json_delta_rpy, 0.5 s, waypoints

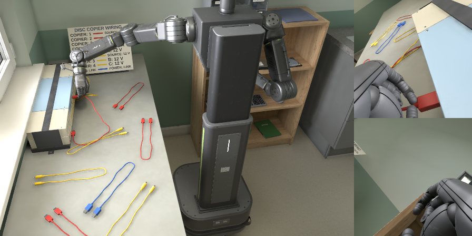R 337 -106 936, 83 27 -49, 37 40 84, 12, tips 14 22 90, 14 57 91, 5 36 62, -8 33 56, -18 33 50. L 178 689 883, -12 16 -98, 97 22 -9, 0, tips 10 -32 90, 16 -43 92, 6 -37 54, -8 -36 48, -18 -35 44. Base. Camera -1209 464 1783, 77 -16 -62, -19 -98 1

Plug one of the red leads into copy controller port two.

{"right": {"position": {"x": 0.1, "y": 0.8, "z": 0.1}, "rotation": {"roll": -0.1, "pitch": 0.0, "yaw": 0.0}, "grip": 0.16, "thumb": {"thumb_x": 0.0, "thumb_y": -0.1, "thumb_z": 0.0}, "index": {"index_x": -0.1, "index_y": 0.1, "index_z": -0.5}, "middle": {"middle_x": 0.0, "middle_y": -0.3, "middle_z": 0.5}, "ring": {"ring_x": 0.0, "ring_y": 0.0, "ring_z": -0.1}, "little": {"little_x": 0.2, "little_y": -0.1, "little_z": 0.0}}, "left": {"position": {"x": 0.2, "y": 10.7, "z": -0.8}, "rotation": {"roll": 5.3, "pitch": 0.1, "yaw": 0.1}, "thumb": {"thumb_x": 6.9, "thumb_y": -15.2, "thumb_z": -9.0}, "index": {"index_x": 4.0, "index_y": 15.8, "index_z": -11.9}, "middle": {"middle_x": 0.0, "middle_y": 0.0, "middle_z": 0.1}, "ring": {"ring_x": -0.1, "ring_y": -0.4, "ring_z": -0.7}, "little": {"little_x": 0.6, "little_y": -0.1, "little_z": -0.4}}, "base": {"forward": 0.0, "left": 0.1, "turn_left": 0.0}}
